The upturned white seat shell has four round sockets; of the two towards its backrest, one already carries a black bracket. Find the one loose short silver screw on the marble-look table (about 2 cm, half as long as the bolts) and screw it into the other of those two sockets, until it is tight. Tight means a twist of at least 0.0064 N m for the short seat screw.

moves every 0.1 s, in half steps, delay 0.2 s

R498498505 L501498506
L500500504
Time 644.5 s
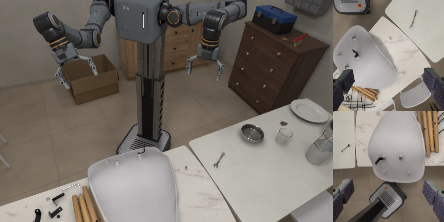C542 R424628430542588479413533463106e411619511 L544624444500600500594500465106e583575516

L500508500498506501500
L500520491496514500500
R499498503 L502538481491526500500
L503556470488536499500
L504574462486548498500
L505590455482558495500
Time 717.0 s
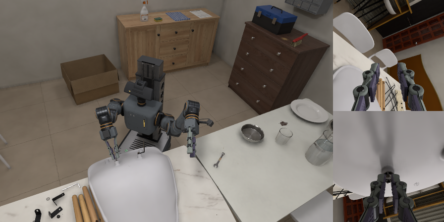C542 R446736422532568434593466510009e420754516 L536688396493525403458412480030e525746484

R498496501541592409500
R498496501541592409500
R498498501541592409500
R498498501541594409500
R498498501541594409500
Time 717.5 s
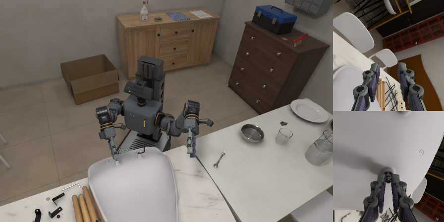C542 R446736422532569435525427436009e420754516 L536688396493525403458412480030e525746484

R498498501541594409500
R498498501541592409500
R498498501541592409500
R498498501539588415500
R499498503527562440500
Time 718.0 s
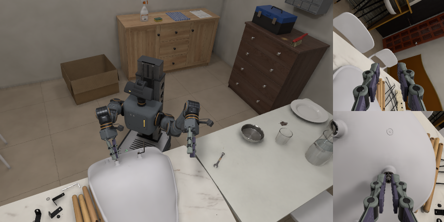C542 R446736422532568434435466432009e420755516 L536688396493525403458412480030e525746484

R499498503514532469500
hold
hold
hold
R499496503500500500507
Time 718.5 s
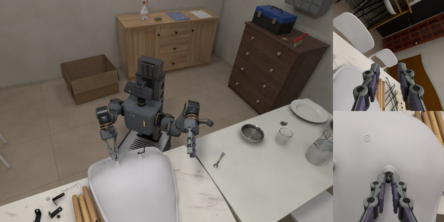C542 R446736422532568434413494451009e420755516 L536688396493525403458412480030e525746484

hold
hold
hold
R497500504495496504514
R497500504483470530500
R499500503471440559500
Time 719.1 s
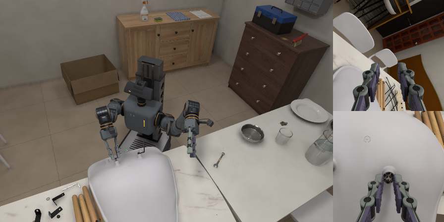C542 R446735422532568434413494451016e420754516 L536688396493525403458412480030e525746484

R499498503463418580500
R499498503460410588500
R500498504459408591500
R499500503457408590500
R499498503457408590500
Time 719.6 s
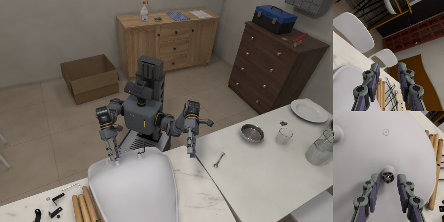C542 R446735422532568434451452427030e420754516 L536688396493525403458412480030e525746484

R499498503457408590500
R500498504458408592500
R500498504458408592500
R499500503459408591500
R497498504459408589500
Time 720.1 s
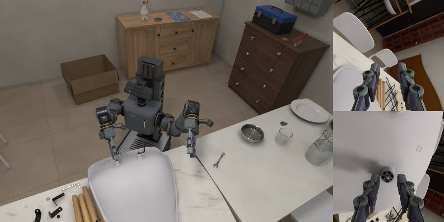C542 R446735422532568434553429453030e420755516 L536688396493525403458412480030e525746484

R497498504459408589500
R498498505457408590500
R499500503458408592500
R500500504458408592500
R499498503458408592500
